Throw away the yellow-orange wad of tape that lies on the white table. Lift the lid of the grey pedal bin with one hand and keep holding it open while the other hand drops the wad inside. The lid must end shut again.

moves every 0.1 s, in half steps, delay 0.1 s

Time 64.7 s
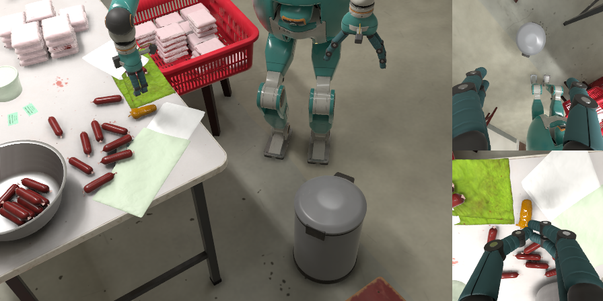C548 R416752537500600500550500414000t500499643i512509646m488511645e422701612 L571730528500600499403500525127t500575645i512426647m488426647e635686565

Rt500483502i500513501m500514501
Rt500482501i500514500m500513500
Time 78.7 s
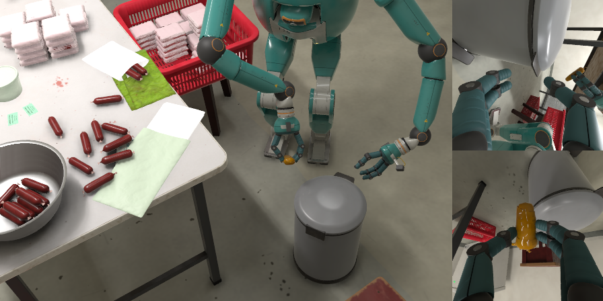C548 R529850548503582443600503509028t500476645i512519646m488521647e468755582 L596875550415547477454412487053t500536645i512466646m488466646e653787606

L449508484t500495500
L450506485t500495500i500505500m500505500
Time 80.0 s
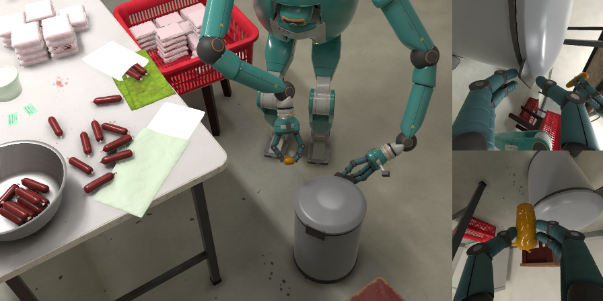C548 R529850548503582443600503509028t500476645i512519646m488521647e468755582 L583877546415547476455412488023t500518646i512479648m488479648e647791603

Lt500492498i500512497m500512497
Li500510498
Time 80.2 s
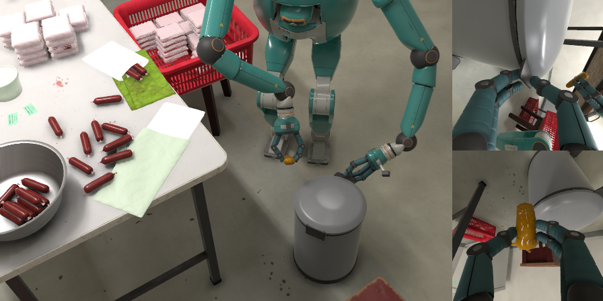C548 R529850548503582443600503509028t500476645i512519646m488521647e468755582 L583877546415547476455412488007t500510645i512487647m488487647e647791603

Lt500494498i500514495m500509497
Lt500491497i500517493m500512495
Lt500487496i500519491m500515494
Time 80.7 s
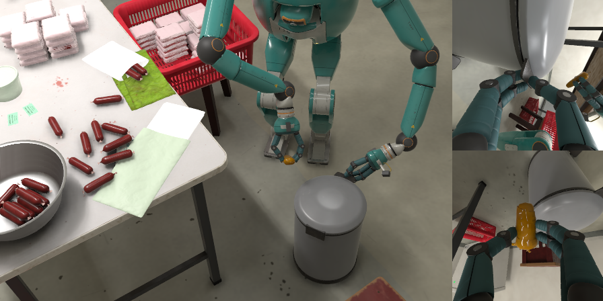C548 R529850548503582443600503509028t500476645i512519646m488521647e468755582 L583877546415547476455412488000t500509645i512491646m488494645e647791603

L497498497500500500500t500480491
hold
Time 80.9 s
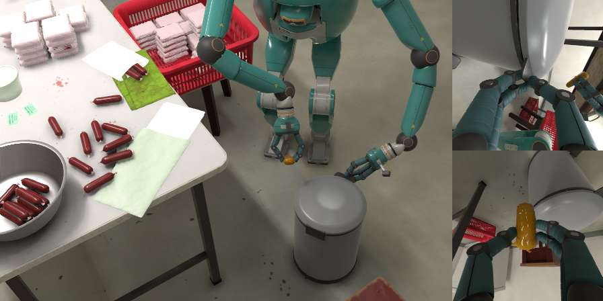C548 R529850548503582443600503509028t500476645i512519646m488521647e468755582 L583877546415547477455412488000t500509646i512491647m488497644e647791603

L497492497501500498500
L497478497507500495500t500496497i500507497m500499501
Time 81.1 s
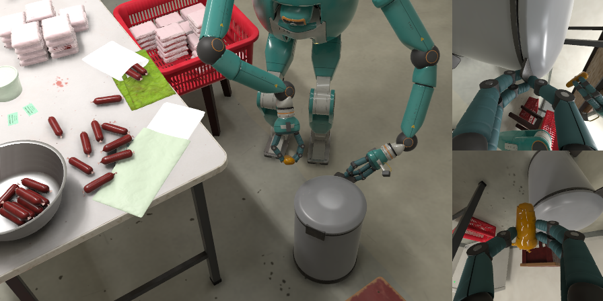C548 R529850548503582443600503509028t500476645i512519646m488521647e468755582 L583877546415547477455412487000t500508646i512491647m488496644e647791603

L495460493515500491500t500494495i500511494m500498501
L495444491520500488500t500492493i500513493m500498501
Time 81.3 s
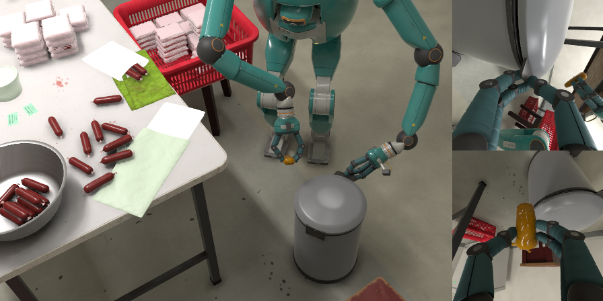C548 R529850548503582443600503509028t500476645i512519646m488521647e468755582 L583874546416549479453413484000t500508646i512490647m488496644e649789602

L491428485525500485500t500490491i500517492
L487414479531500481500t500489492i500519491e534388411
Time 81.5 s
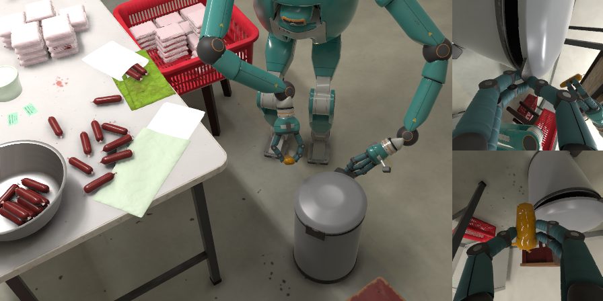C548 R529850548503582443600503509028t500476645i512519646m488521647e468755582 L582868545418555483449417477000t500507643i512490647m488495644e654782598

L483408473533502478500t500489493m500500501e512376396
L481408466533502478500e491378400
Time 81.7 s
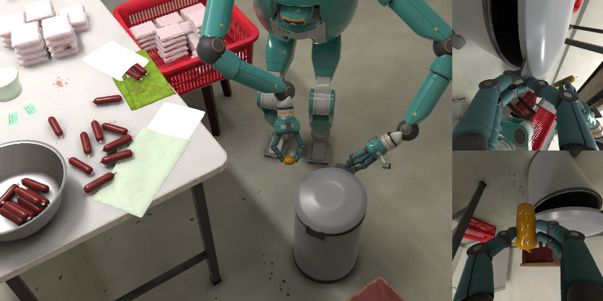C548 R529850548503582443600503509028t500476645i512519646m488521647e468755582 L581859543422562490443424468000t500506641i512490647m488495644e658771590

L478412461533500478500
L476416457533500478500
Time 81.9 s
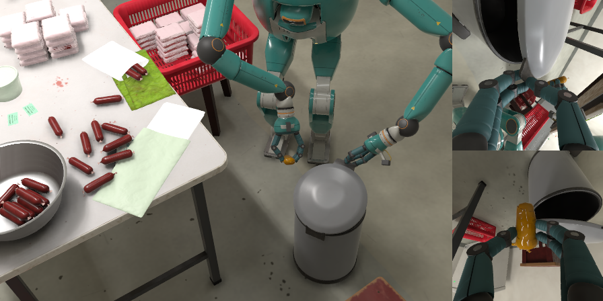C548 R529850548503582443600503509028t500476645i512519646m488521647e468755582 L579850540427568499438433459000t500506641i512490647m488495644e658758579

L472420452533500478500
L470424445533500478500
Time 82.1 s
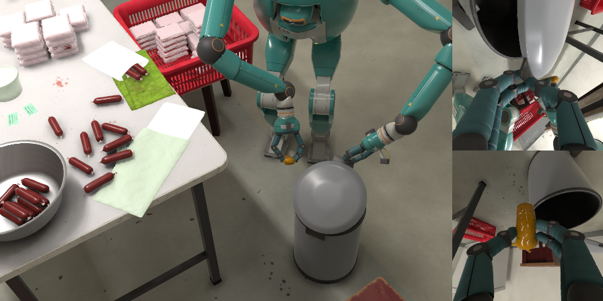C548 R529850548503582443600503509028t500476645i512519646m488521647e468755582 L577841536432573507433443451000t500505641i512490647m488495644e654748571

R507502495 L467426439533500478500
R521504484 L464432437533500478500
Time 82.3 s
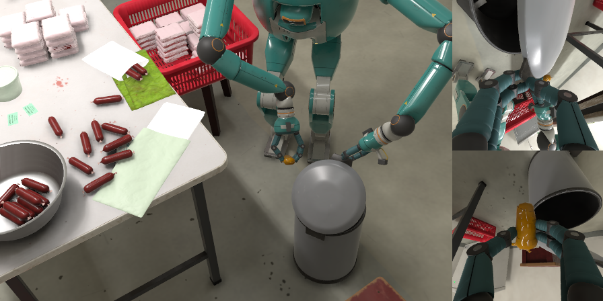C548 R529850547503582443600503509028t500476645i512519646m488521647e468755582 L574833530438576517430455445000t500505641i512490647m488495644e649742565

R540508473 L462440433533502478500
R553512463 L459446430532502477500
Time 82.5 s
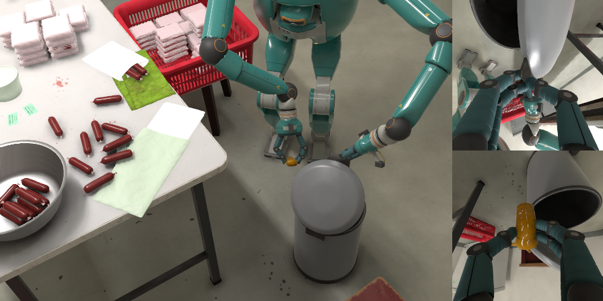C548 R532850545503582443600503509028t500476645i512519646m488521647e470755582 L570827524444578527427468440000t500506641i512490647m488495644e641739559

R564518457e571516499 L461454434528500479500
R573522451e583520503 L471466447521500484500
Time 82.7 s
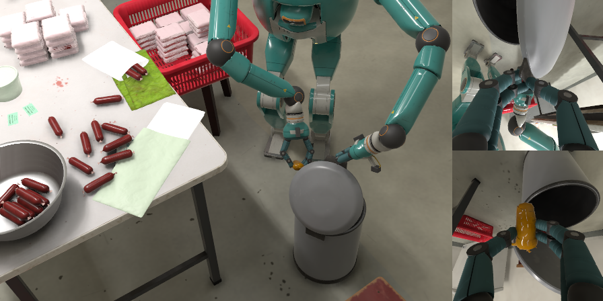C548 R538852541503582443600503509028t500476645i512519646m488521647e476757582 L566821517450578537425481437000t500505641i512490647m488495644e630739553

R577526450e591528512 L481480466513500490500
R578532452e595536523 L491490485
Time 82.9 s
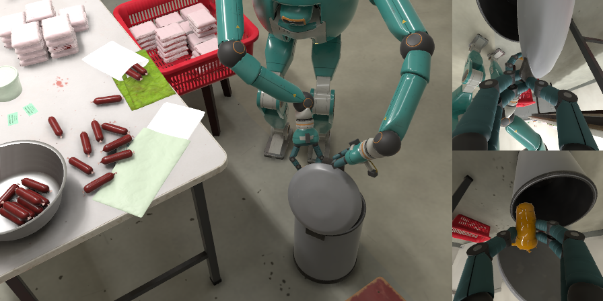C548 R546855536503582443600503509028t500476645i512519646m488521647e485759582 L563818513454578543424490436000t500506641i512490647m488495644e619740550

R570532459500502500500 Lt500500505i500510495m500501500
R558528467 Lt500495503i500513493
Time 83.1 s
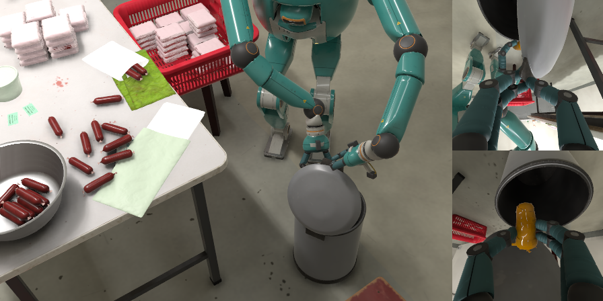C548 R554858531503582443600503509028t500476645i512519646m488521647e495763584 L563818512454578544424492436000t500506641i512490647m488495644e614741549

R542522475500500500500 Lt500491501i500516492
R528516482 Lt500493501i500519491m500502499
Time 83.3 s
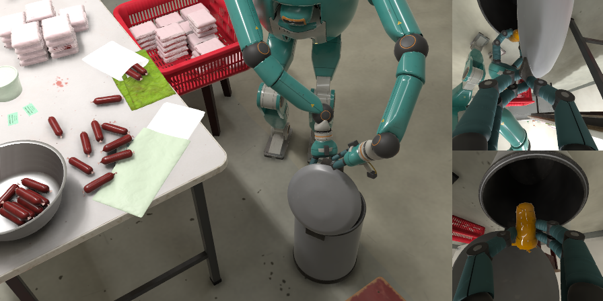C548 R560861527503582443600503508028t500476645i512519646m488521647e504767589 L563818511454578543424491435000t500506645i512488648m488495645e614741549

R513510490 Lt500494500m500504498
R505504497 Lt500496498m500505497
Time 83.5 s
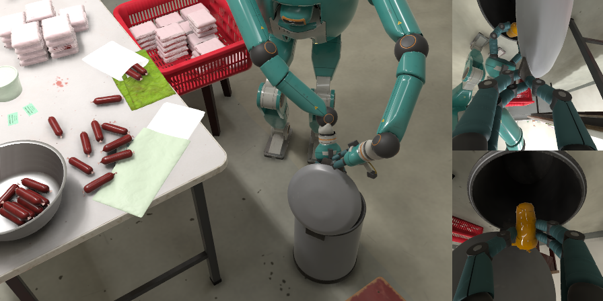C548 R563862526503582443600503508028t500476645i512519646m488521647e510769592 L563818511454578543424491435000t500504646i512487648m488494645e615741549

hold
hold
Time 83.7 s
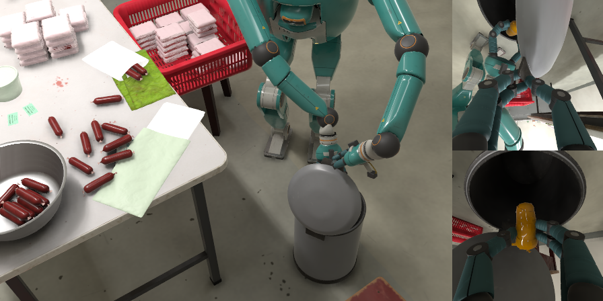C548 R563862526503582443600503508028t500476645i512519646m488521647e512770593 L563818512454578543424491435000t500504646i512487648m488494645e615741549

hold
Rt500491500i500506500m500506500
Ri500505499
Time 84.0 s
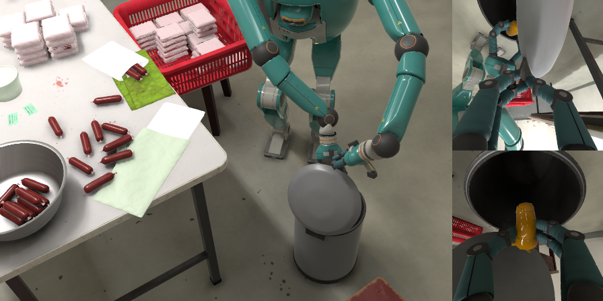C548 R563862526503582443600503508028t500476645i512519646m488521647e512770593 L563818512454578543424491435000t500505645i512488648m488494645e615741549

Rt500491500
Rt500490500i500506500m500506500
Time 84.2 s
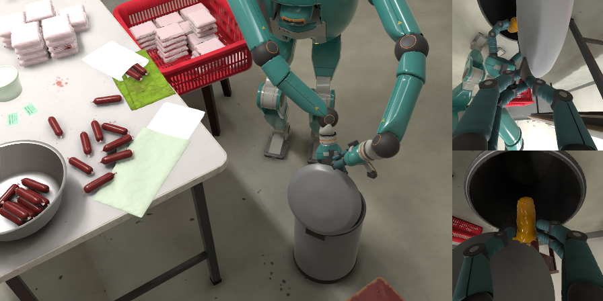C548 R563862526503582443600503508038t500469645i512523646m488525647e512770593 L563818512454578543424491435000t500505645i512488648m488494645e615741549

Rt500495500i500508501m500506500
Rt500498501i500509501m500506500
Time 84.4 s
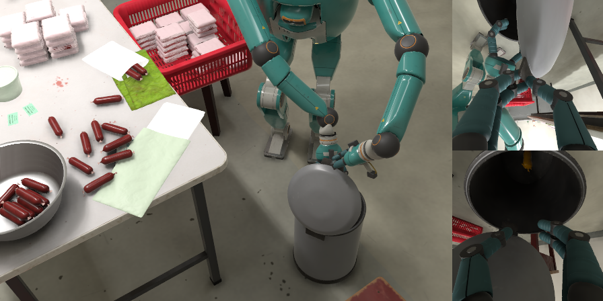C548 R563862526503582443600503508045t500465645i512525646m488528647e512770593 L563818512454578543424491435000t500505645i512488648m488494645e615741549

Ri500508501m500505500
hold
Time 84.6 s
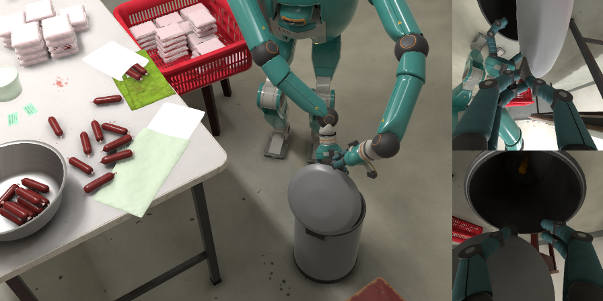C548 R563862526503582443600503508051t500463645i512531646m488532647e512770593 L563818512454578543424491436000t500505645i512488648m488494645e615741549

Rt500501500
hold
hold
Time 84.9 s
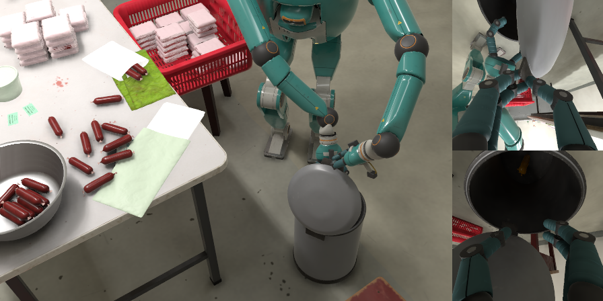C548 R563862526503582443600503508053t500464646i512534647m488534647e512770593 L563818512454578543424491436000t500505645i512488648m488494645e615741549

R482490509
R462478521 L499502502
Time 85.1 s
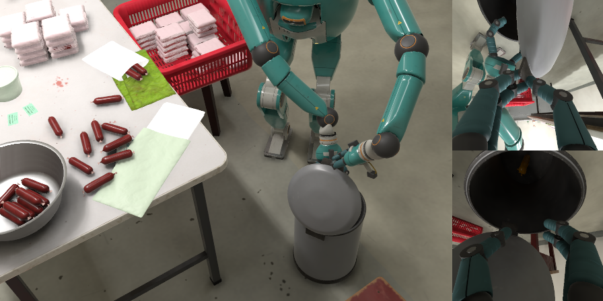C548 R563862526503582443600502508052t500464646i512534647m488534647e512770593 L563818512454578543424491436000t500505645i512488648m488494645e615741549

R442468533e408458451 L505508512495502503500
R435464542e405454458 L515516525488502508500
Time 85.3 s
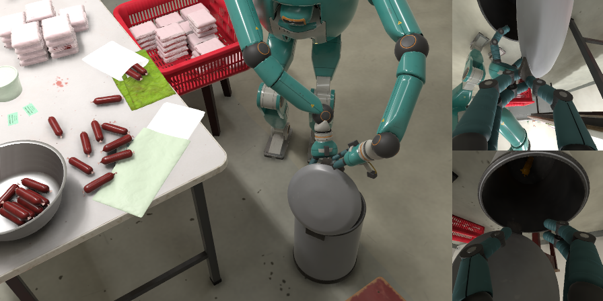C548 R558859529503582443600503508052t500464646i512534647m488534647e505767589 L563818512454578543424491436000t500505645i512488648m488494645e615741549

R426460546e404454468 L529530544480500512500
R428460547e408458479 L534542556472498516500
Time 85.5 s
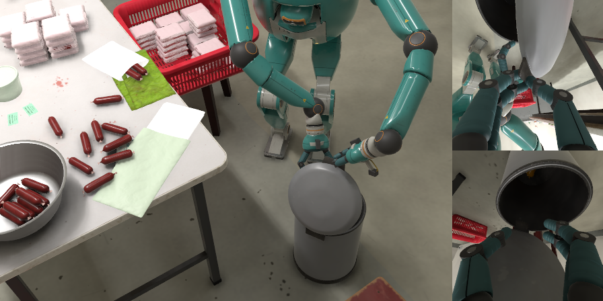C548 R550855533503582443600503509052t500464646i512534647m488534647e494762584 L565820515452578539424484437000t500505645i512488648m488494645e621740550

R429462548e416462486 L537550562469498519500
R432462548500500500500e421464492 L536556558469500519500
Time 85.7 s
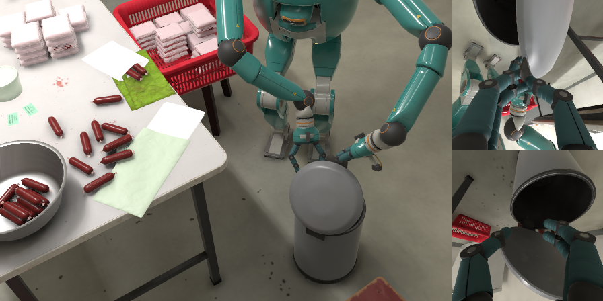C548 R542851539503582443600503508052t500464646i512534647m488534647e485758582 L569824521446579530426473439000t500505645i512488648m488494645e632738554

R443468541e437468498 L531558554469500519500
R455476533e453476500 L531562551468500520500
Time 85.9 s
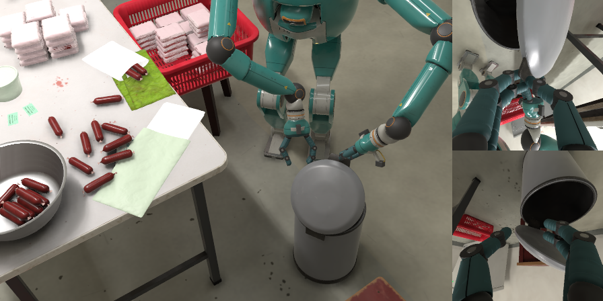C548 R535847543503582442600502508052t500464646i512534647m488534647e476754581 L572830527441578521428461442000t500505645i512488648m488494645e642739559

R476488519 L529568547468500520500
L526572544469500519500
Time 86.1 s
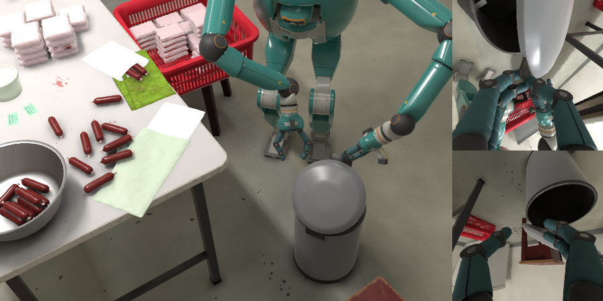C548 R531845547503582443600502508052t500464646i512534647m488534647e471751581 L575836533436575512431450448000t500505645i512488648m488494645e649742565

L522574539469500519500
L519576534469500519500
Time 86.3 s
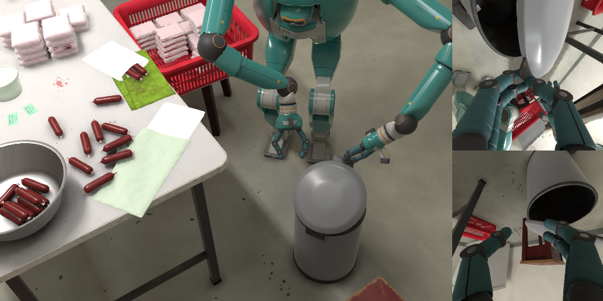C548 R530845547503582443600503508052t500464646i512534647m488534647e470751581 L578844537431572504435440454000t500505645i512488648m488494645e654747571

L514578530468500520500
L513580526468500520500
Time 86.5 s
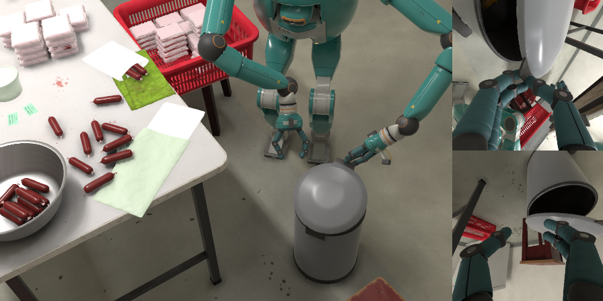C548 R531845547503582443600503508052t500464646i512534647m488534647e470751581 L580852541426567497439431461000t500505645i512488648m488494645e658756578

L509584520468498520500e490610582
L507584514469498519500e469608578
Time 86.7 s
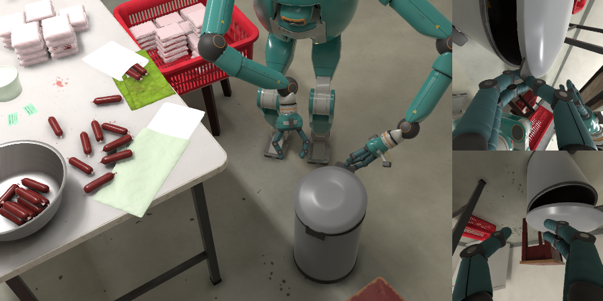C548 R531845547503582443600503508052t500464646i512534647m488534647e470751581 L582860544421561489444423470000t500505645i512488648m488494645e659767587

L504572508472498516500e456596563
R498500499 L500558503476498514500e450574545
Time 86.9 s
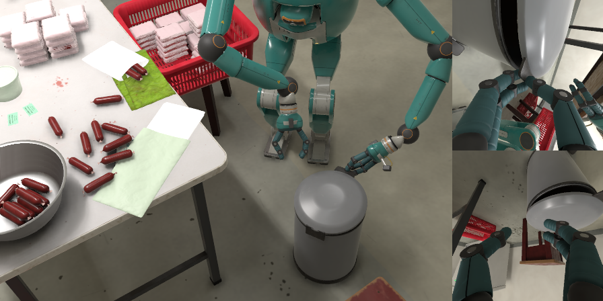C548 R531845547503582443600503508052t500464646i512534647m488534647e470751581 L583869545418554483449417478000t500505645i512488648m488494645e656778595

L497542500484498510500
L497526497489500507500
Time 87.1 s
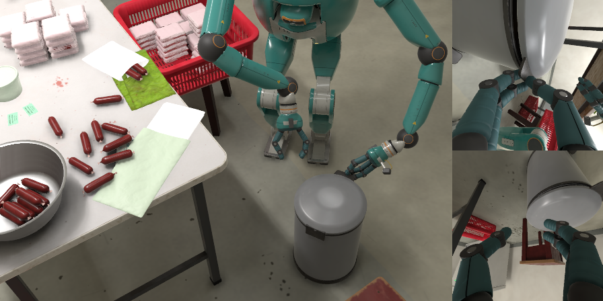C548 R531845547503582443600503508052t500464646i512534647m488534647e470751581 L583874546416549478453413485000t500505645i512488648m488494645e651786600

L497512497
hold
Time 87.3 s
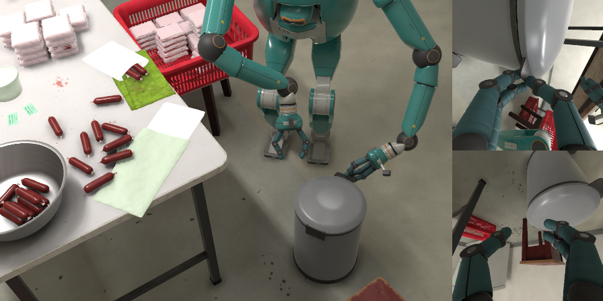C548 R531845547503582443600503508052t500464646i512534647m488534647e470751581 L583876546415547477455412487000t500505645i512489648m488494644e648789602

L495502496
hold
Lt500500499i500515493m500501500
Li500505498
L497502497t500501500i500499500m500499500
L500500497t500501500i500497500m500497500
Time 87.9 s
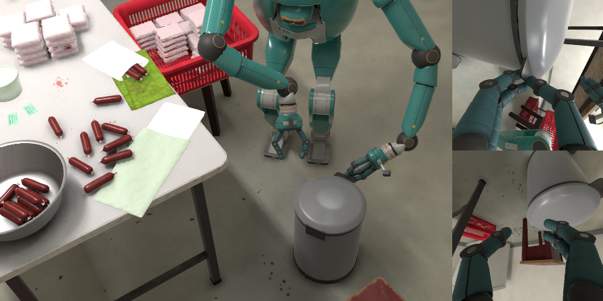C548 R530845547503582443600503508052t500464646i512534647m488534647e470751581 L583877546415547477455412488000t500507645i512489648m488495644e647790602

Lt500503500i500496500m500495500
L503502500t500504500i500496499m500494500
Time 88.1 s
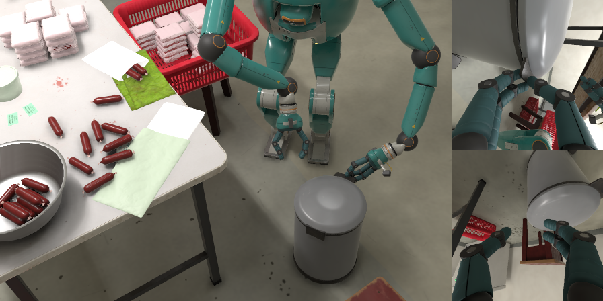C548 R530845547503582443600503508052t500464646i512534647m488534647e470751581 L584877546415547477455412488000t500508645i512487648m488494644e647790602

L507502501t500515500i500490499m500484502
L521500506t500523500i500484499m500476502
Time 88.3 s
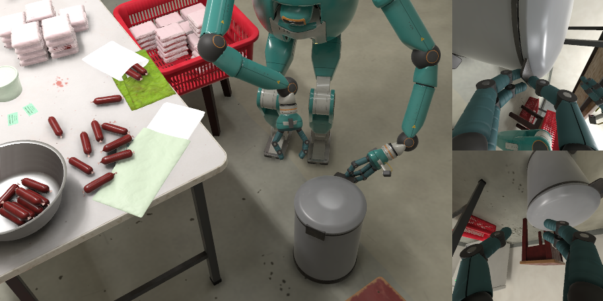C548 R530845547503582443600503508052t500464646i512534647m488534647e470751581 L584877546415547477455412488006t500510645i512485648m488491644e647790602

L536496509t500523500i500482499m500476502
L560484513m500485501
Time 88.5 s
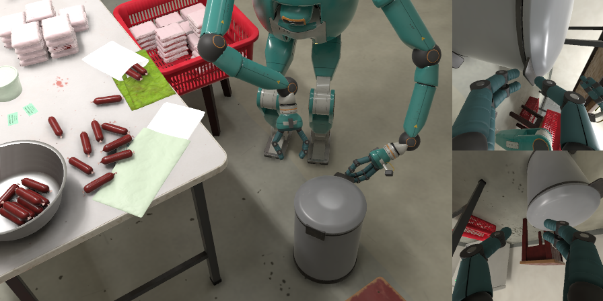C548 R530845547503582443600503508052t500464646i512534647m488534647e470751581 L587877547415547477455412487032t500524645i512476647m488477646e648790602

L572468510t500507500
L573452508
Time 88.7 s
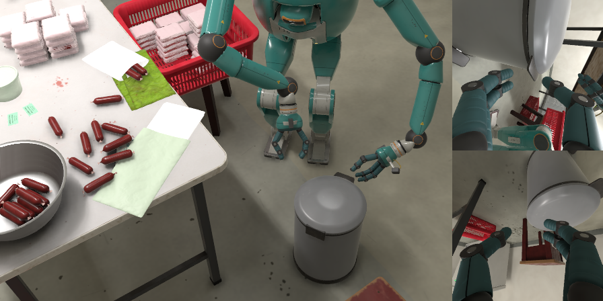C548 R531845547503582443600503508052t500464646i512534647m488534647e470751581 L594875548415547477455412487050t500534645i512467647m488467647e651788604

L563438502499500502500i500499500
L551440501
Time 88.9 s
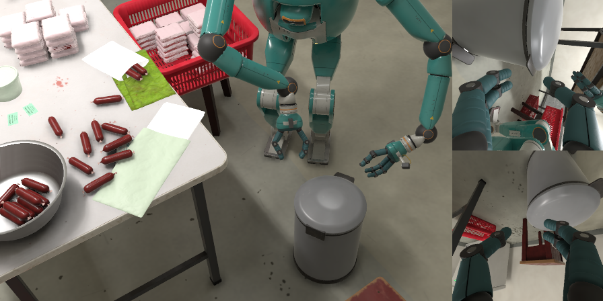C548 R530845547503582443600503508052t500464646i512534647m488534647e470751581 L601869549415547477455412488052t500535645i512466646m488467647e657783606

L538454500
L520474501
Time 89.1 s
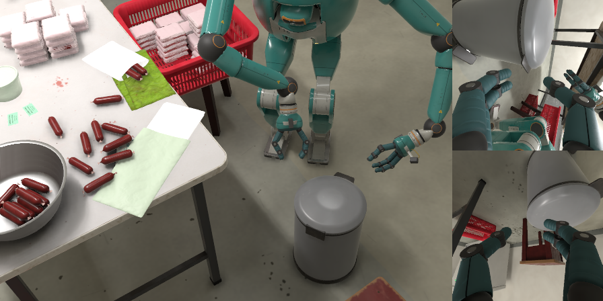C548 R530845547503582443600503508052t500464646i512534647m488534647e470751581 L606863549415547477455412488052t500535645i512466646m488467647e663778607

hold
L500500500
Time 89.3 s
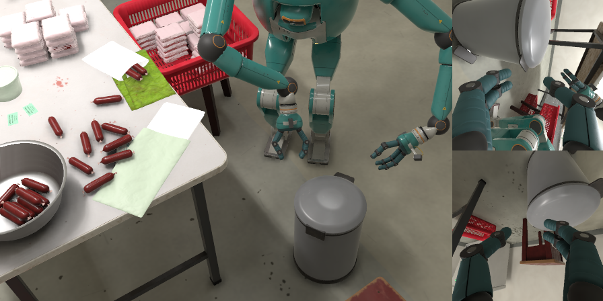C548 R530845547503582443600503508052t500464646i512534647m488534647e470751581 L608860549415547477455412488052t500535645i512466646m488467647e665775608

hold
hold
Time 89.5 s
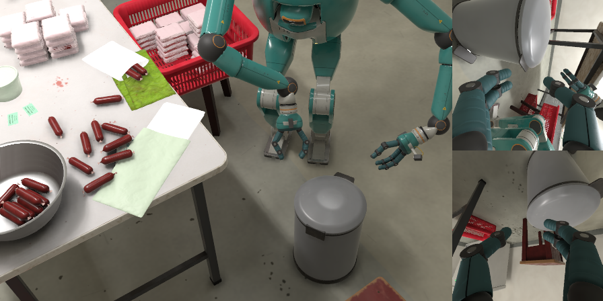C548 R530845547503582443600503508052t500464646i512534647m488534647e470751581 L608860549415547477455412488052t500535645i512466646m488467647e665775608

hold
hold
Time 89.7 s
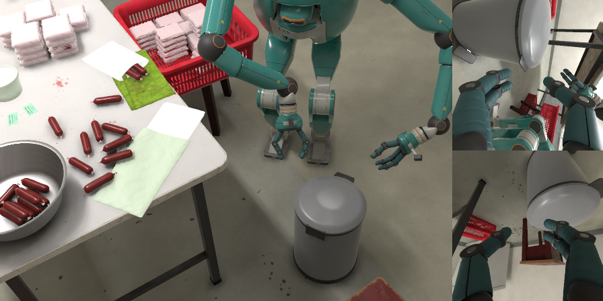C548 R530845547503582443600503508052t500464646i512534647m488534647e470751581 L608860549415547477455412488052t500535645i512466646m488467647e665775608

hold
hold
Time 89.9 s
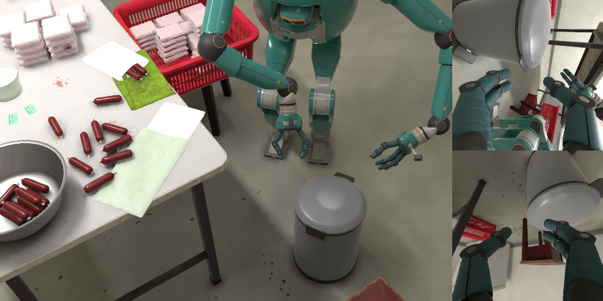C548 R531845547503582443600503508052t500464646i512534647m488534647e470751581 L608861549415547477455412488052t500535645i512466646m488467647e665775608

hold
hold
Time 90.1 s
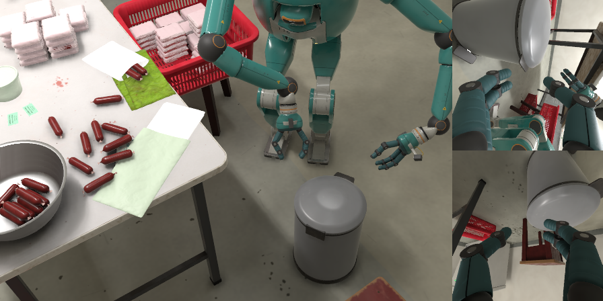C548 R531845547503582443600503508052t500464646i512534647m488534647e470751581 L608861549415547477455412488052t500535645i512466646m488467647e665775608

done
